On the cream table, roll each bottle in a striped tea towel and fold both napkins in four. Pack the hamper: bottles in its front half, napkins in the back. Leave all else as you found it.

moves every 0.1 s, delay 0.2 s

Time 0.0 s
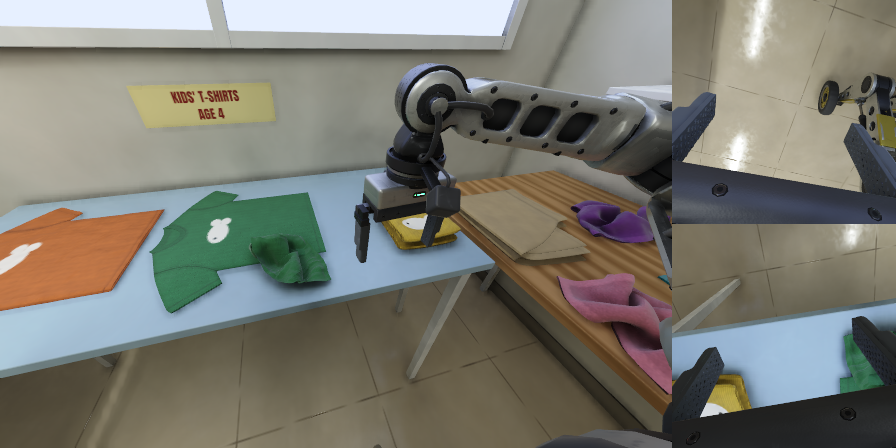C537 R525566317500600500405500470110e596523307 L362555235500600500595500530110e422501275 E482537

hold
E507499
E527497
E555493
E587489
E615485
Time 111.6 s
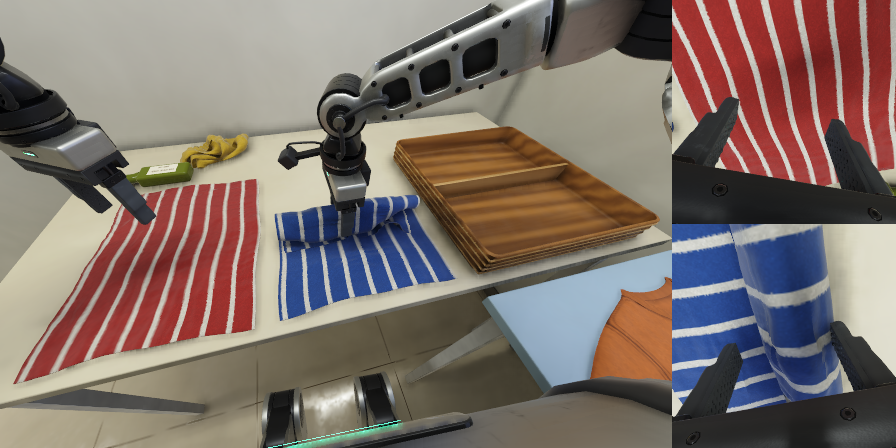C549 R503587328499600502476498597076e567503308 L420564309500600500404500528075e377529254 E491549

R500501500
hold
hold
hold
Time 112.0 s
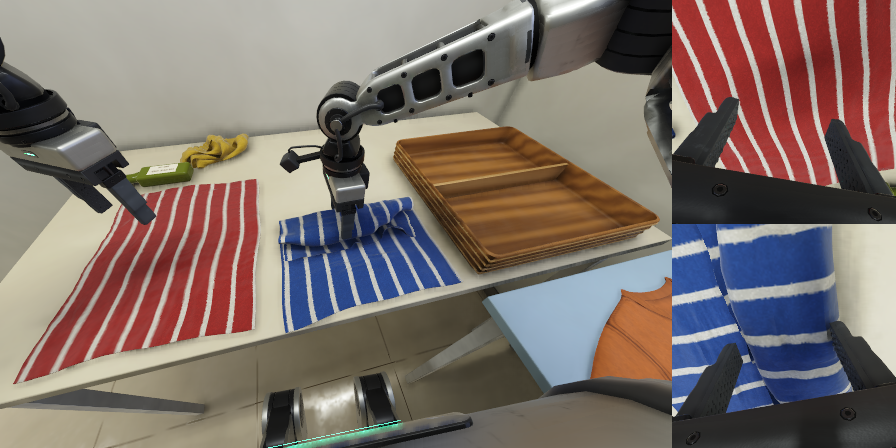C549 R503589328500600500476500597076e566504309 L420564309500600500404500528075e377529255 E491549

hold
hold
hold
hold
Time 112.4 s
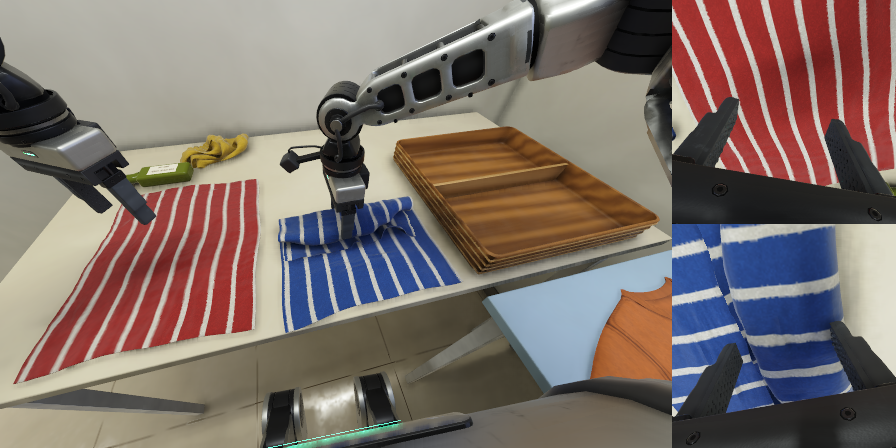C549 R503588328500600500476500597076e566504309 L420564309500600500404500528075e377529254 E491549

hold
R500500500500500500479
hold
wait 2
R500500500500500500460
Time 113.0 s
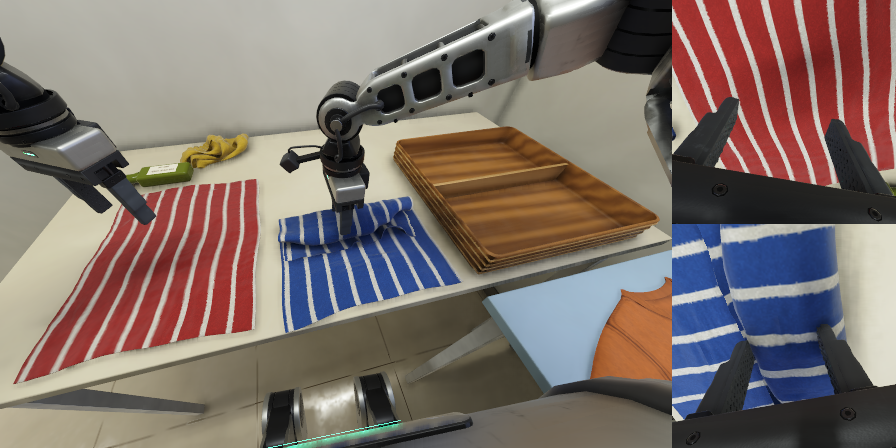C549 R503588328500600500476500597055e566504309 L420564309500600500404500528075e377529254 E491549

R500500500500500500460
R500500500500500500474
hold
hold
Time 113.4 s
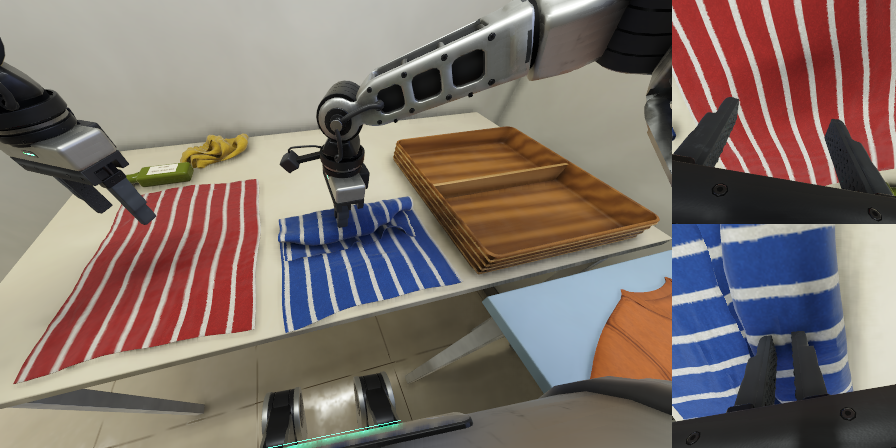C549 R503588328500600500476500597000e566504309 L420564309500600500404500528075e377529254 E491549

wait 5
R500498501500500500510
R499496501500500500528
R499493502
R499492503500500500533
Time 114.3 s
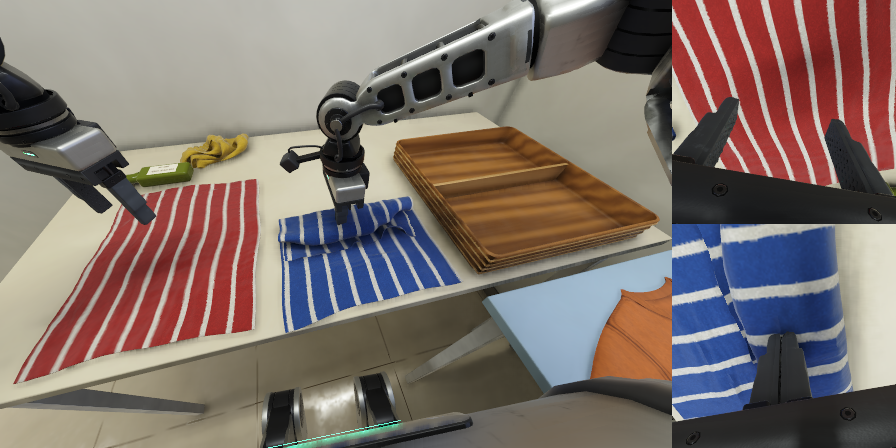C549 R503588328500600500476500597023e566504309 L420564309500600500404500528075e377529254 E491549

R499493504
R499496504500500500528
R499498504
R499499503500500500510
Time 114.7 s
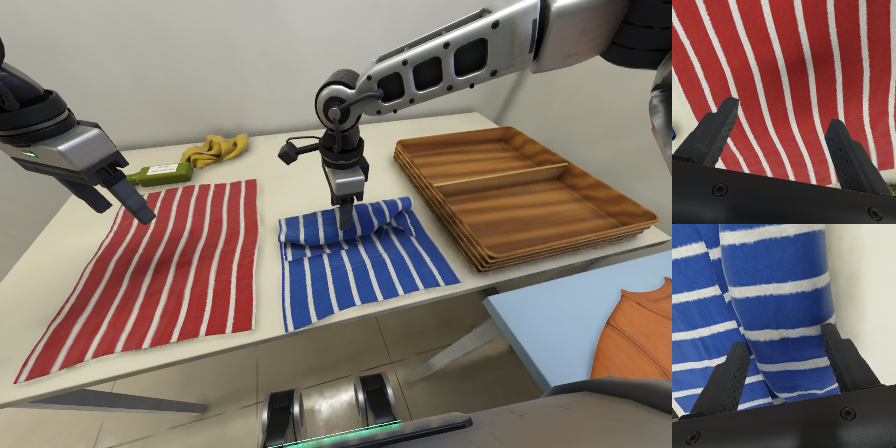C549 R503585329500600500476500597074e566503308 L420564309500600500404500528075e377529254 E491549

hold
R500500501
hold
hold
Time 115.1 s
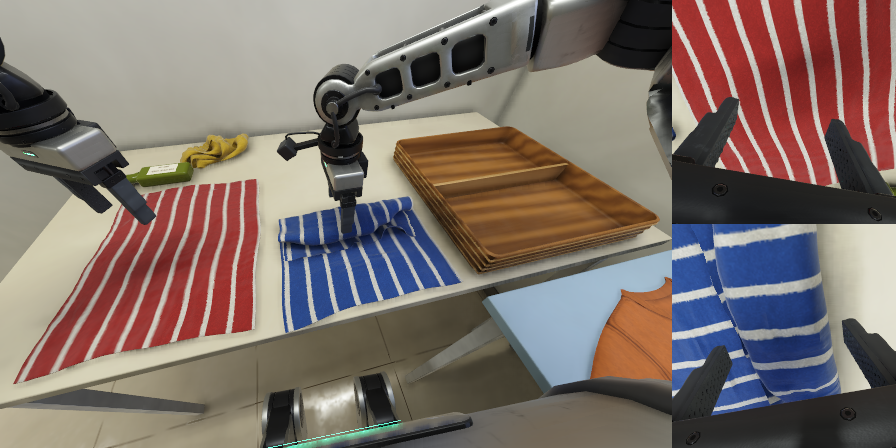C549 R503584330500600500476500597095e566503309 L420564309500600500404500528075e377529254 E491549

hold
R500502500
R500504500
R500506500
R500508500
R500510500e497501501
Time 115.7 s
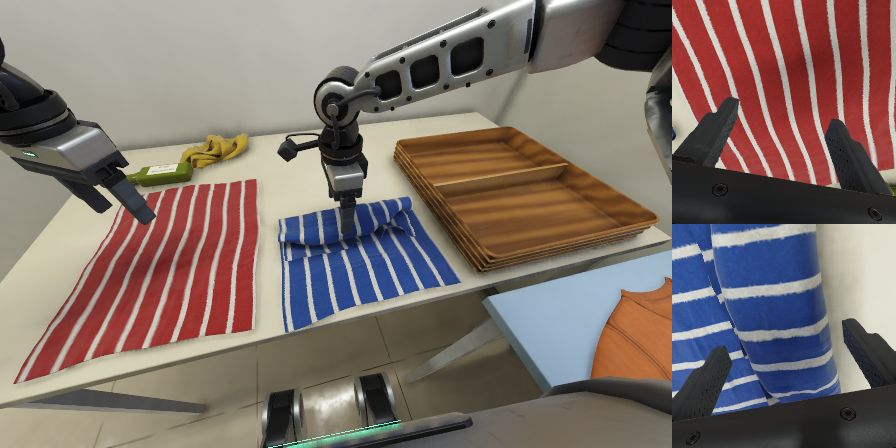C549 R503586330500600500476500597095e566504309 L420564309500600500404500528075e377529254 E491549

R500511500
R500510500
R500509500
R500506500
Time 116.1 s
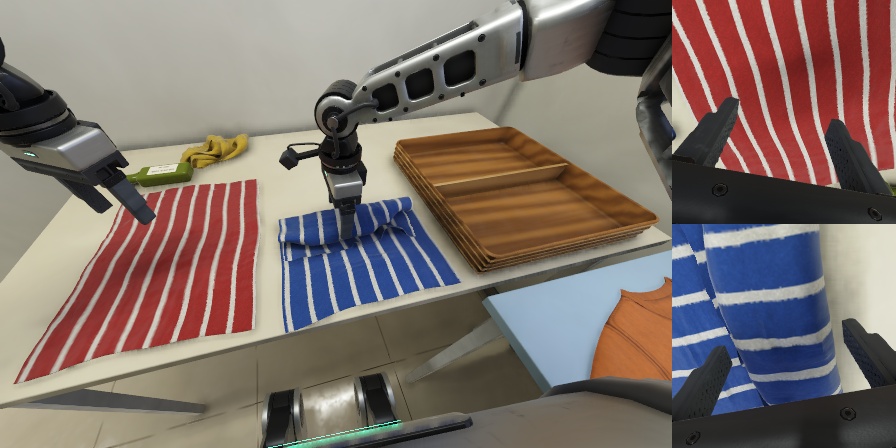C549 R503590330500600500476500597095e565505310 L420564309500600500404500528075e377529255 E491549

R500504500
R500502500
hold
hold
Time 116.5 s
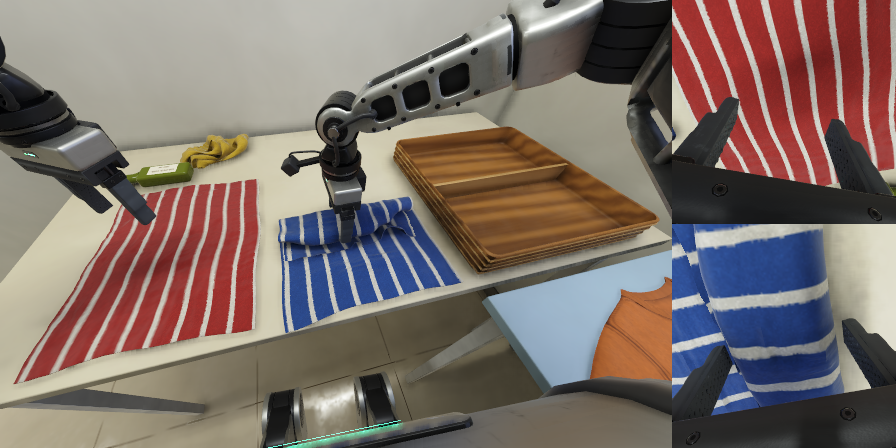C549 R503593330500600500476500597095e564506310 L420564309500600500404500528075e377529254 E491549

R500500500500500500494
hold
hold
hold
R500500501500500500489
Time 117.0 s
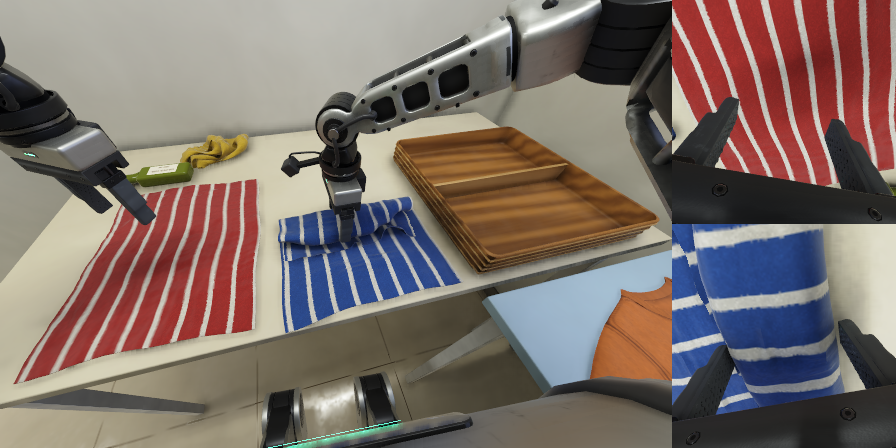C549 R503593330500600500476500597089e564506310 L420564309500600500404500528075e377529254 E491549

hold
hold
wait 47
R500500500500500500490
R499500501500500500490
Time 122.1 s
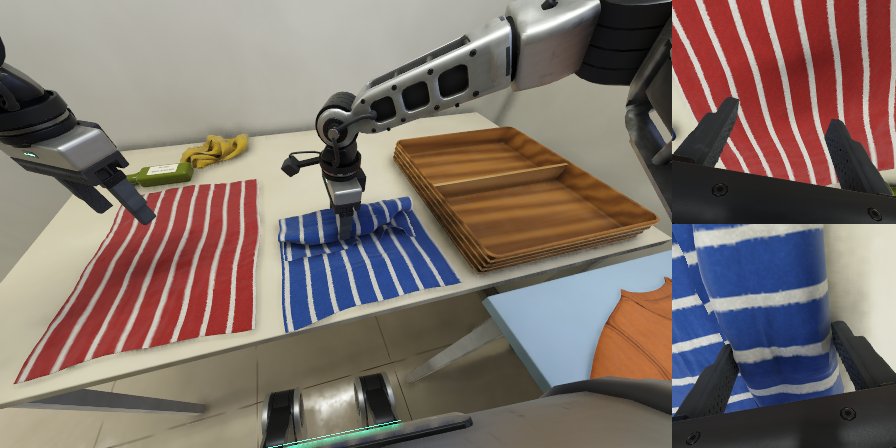C549 R503593331500600500476500597078e564507310 L420564309500600500404500528075e377529254 E491549

R499500501500500500497
hold
hold
hold
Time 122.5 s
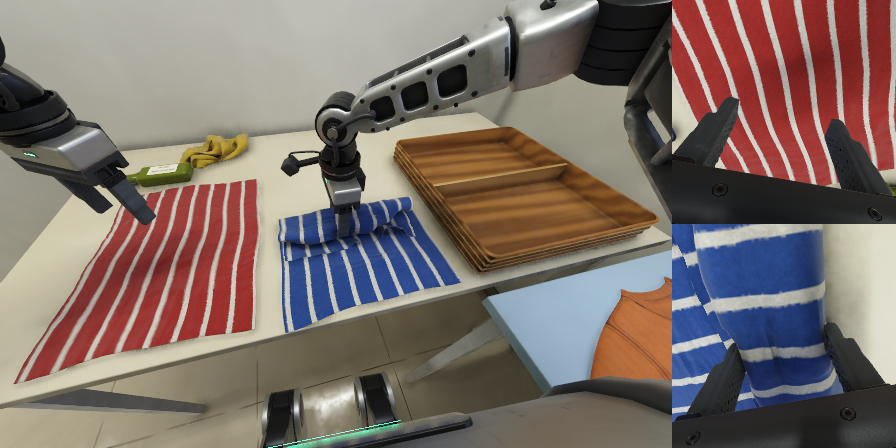C549 R502593331500600500476500597065e564507310 L420564309500600500404500528075e377529254 E491549

R500500500500500500495
hold
hold
hold
R500500500500500500490
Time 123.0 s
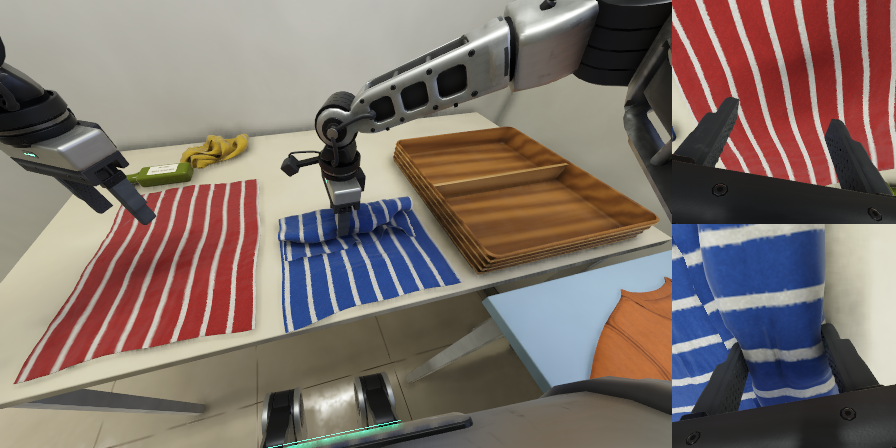C549 R502593331500600500476500597060e564507310 L420564309500600500404500528075e377529254 E491549

R500500500500500500490
R500500500500500500490
R500500500500500500490
R500500500500500500490
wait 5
R500500500502500500500
R500499500504500501500
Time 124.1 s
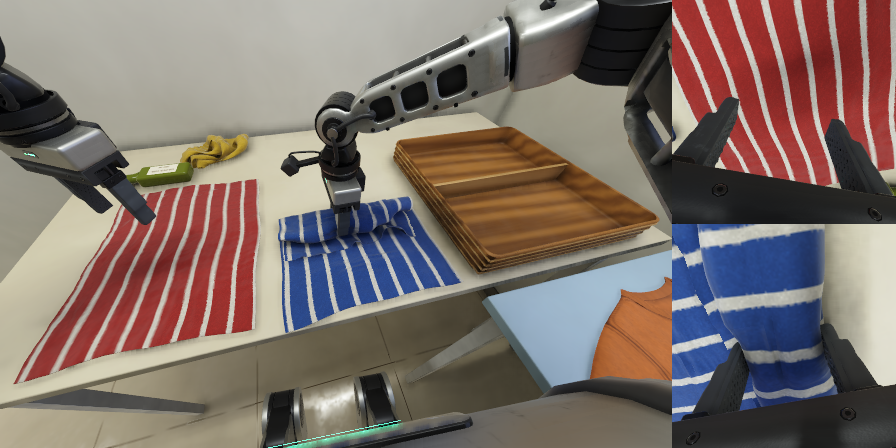C549 R502593331500600500476500597058e564507310 L420564309500600500404500528075e377529254 E491549

R500498500506500502500
R500497500509500502500
R501497500512500503500 L503500503500499500500
R501496500513500503500 L506501507500498500500
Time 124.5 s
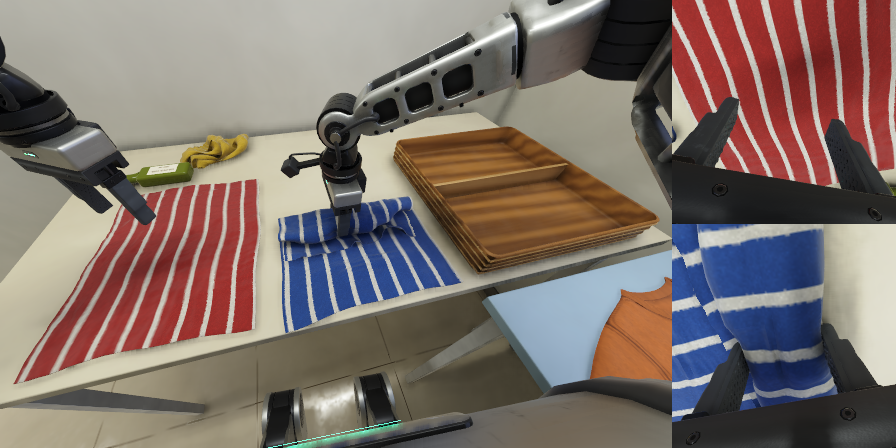C549 R502592331498600507476493597058e565504309 L420564309500600500404500528075e377529254 E491549

R501497499513500503500e504491495 L510502511500496500500
R500497498513500503500e506497498 L514503515500494500497
R500496499514500503500 L518503519500492500500
R500497499514500504500 L521503522500492500500
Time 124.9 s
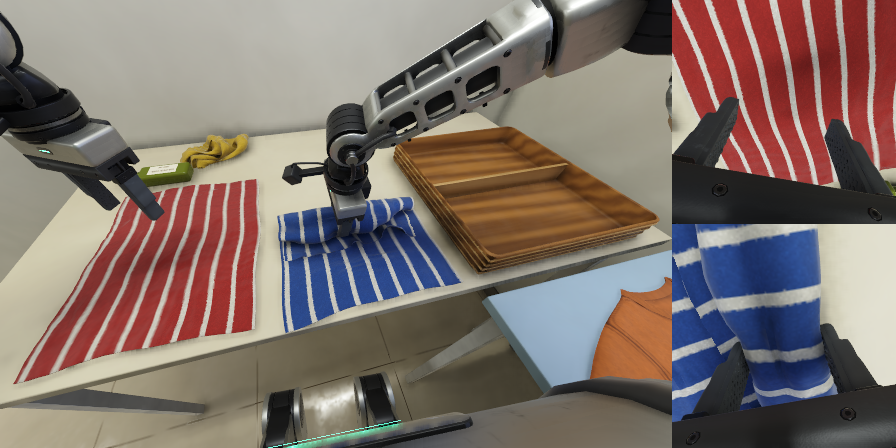C549 R503591330494596527477473593058e567500307 L424565313500600500403500523075e380529260 E491549

R500498498513500504500e504503500 L521503524500492500500
R501498498513500503500e506511504 L521503524500491500497
R501498499514500503500 L522504523501491500500
R500498499514500503500 L521504523501491500500
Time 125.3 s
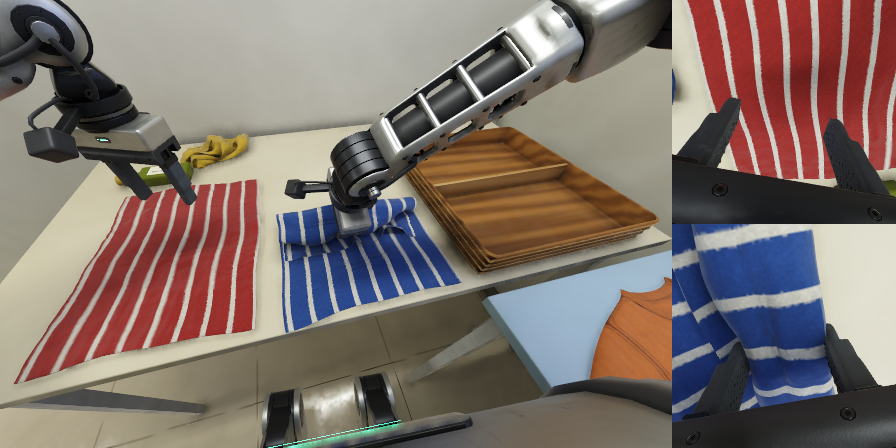C549 R503590330489588546479453586058e568501307 L433566323500600500401500511069e388529271 E491549

R500499498514500503500 L521504523500491500500
R500499499514500504500 L522503524500491500497
R501500498514500504500 L522503523501492500500
R500500498513500503500 L523504522501492500500
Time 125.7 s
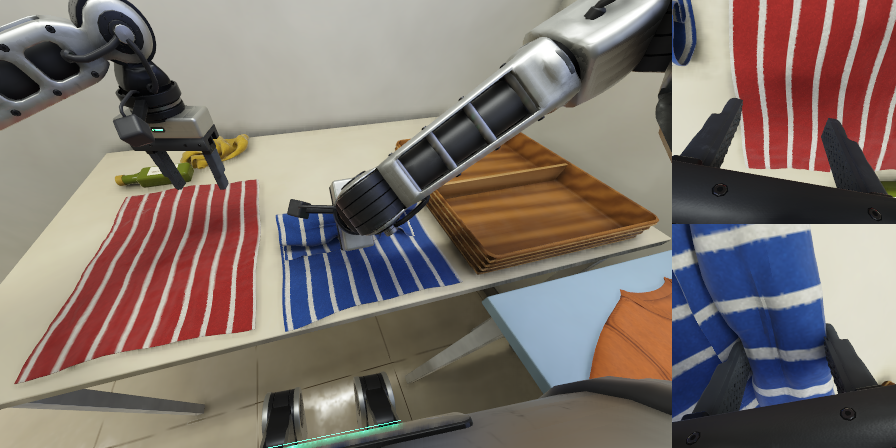C549 R503590329485576564482435574059e567505309 L442568333500600500400500496066e398529281 E491549

R500501498513500503500 L525504518500493500500
R500501499513500503500 L528504514500495500500
R501501498512500503500 L530504510501496500500
R500502499510500502500 L530505507
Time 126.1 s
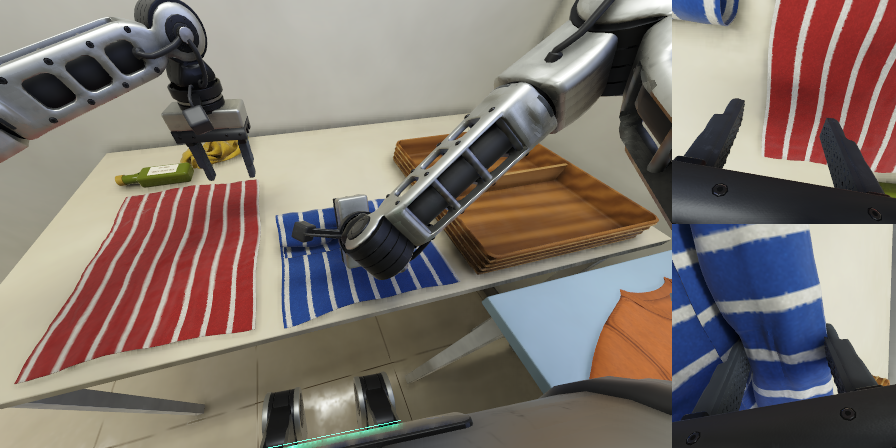C549 R503590328481560578486420558059e562512312 L453570342500600500401500485066e409529289 E491549

R500502499507500501500 L531506505500498500500
R500502500504500501500 L531506504
L531505504500499500500
R501502501501500500500 L531505505501498500500
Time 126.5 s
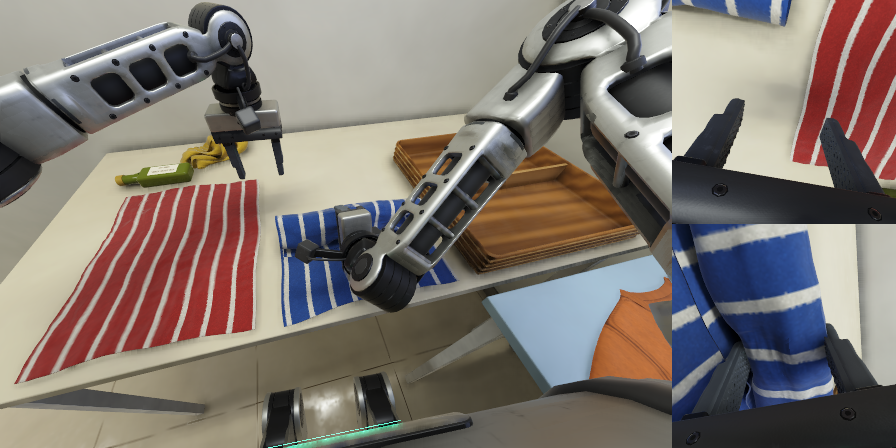C549 R503590327479548585489412547059e558516313 L467572345500600500402500481066e419529294 E491549

L531505505
L531505504500498500500
L531505504
R500502501 L531506505500499500500
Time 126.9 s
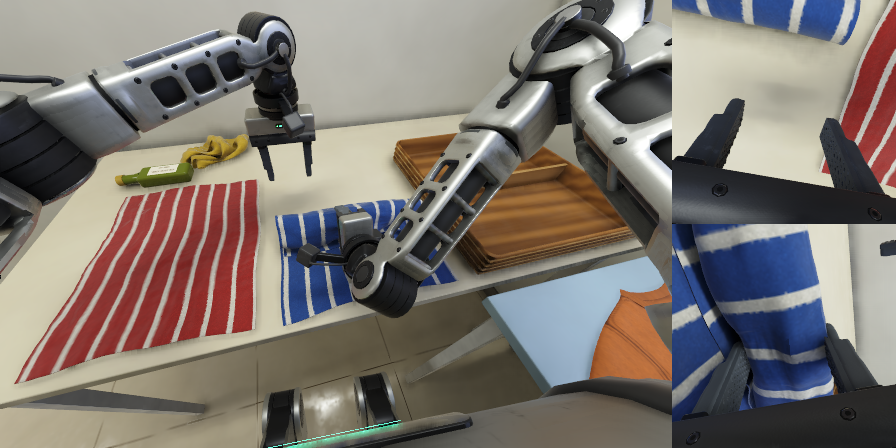C549 R503590327479546586489411545059e558517314 L480574347499600501402500479066e431530297 E491549

L530509503500498500500
L528514499
L520520494
L512524490
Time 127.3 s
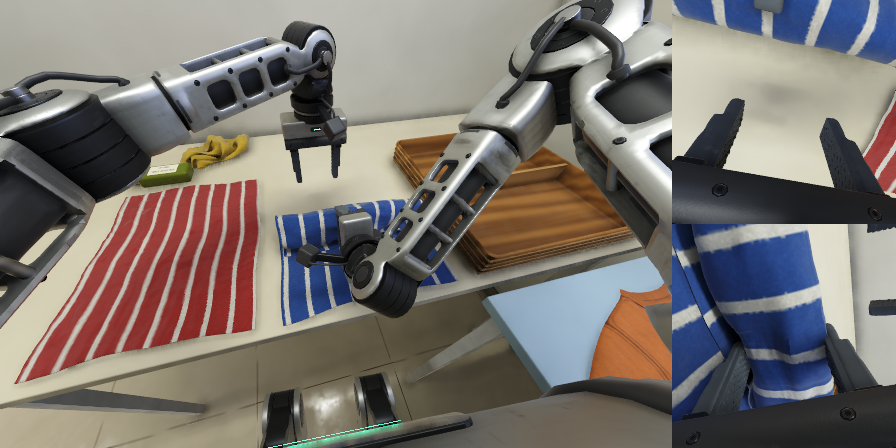C549 R503590327479546586489411545059e558517314 L494577348499600500403499476066e443531298 E491549

L506524489
L503521490
L502515493
L501510495
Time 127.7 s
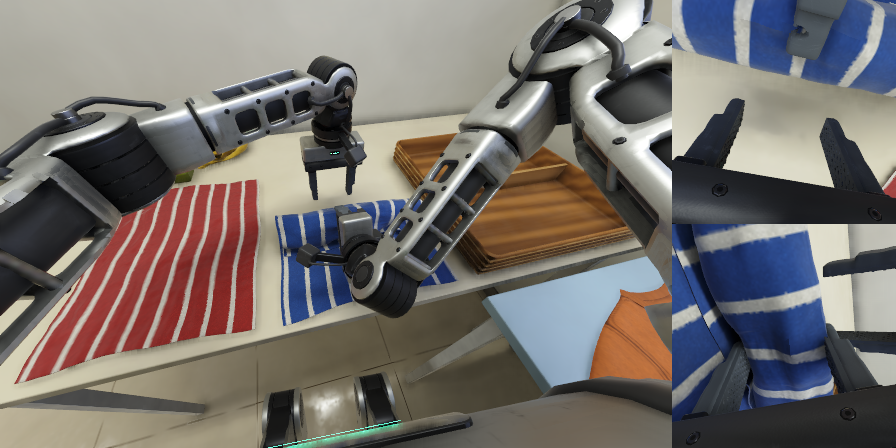C549 R503590327479546586489411545059e558517314 L499587344499600500403499476066e443536298 E491549

hold
hold
hold
hold
